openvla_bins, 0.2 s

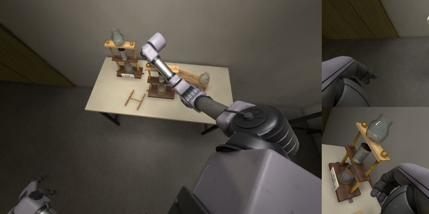R -90 -320 781, -1 37 93, -52 -79 31, 38, tips 17 25 124, 23 78 125, 5 78 125, -14 78 122, -35 79 110. L -600 422 621, 0 39 92, 81 55 -23, 96, tips 15 12 123, 26 -105 124, 5 -106 125, -16 -106 122, -40 -102 103. Base. Camera 932, 0 -39 -92

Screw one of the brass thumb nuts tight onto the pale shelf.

127 138 124 128 127 127 127 127 125 128 128 128 128 128 128 128 128 128 128 128 128 128 128 128 128 128 128 128 255 128 128 128 128 128 128 128 128 128 128 128 128 128 128 128 128 128 128
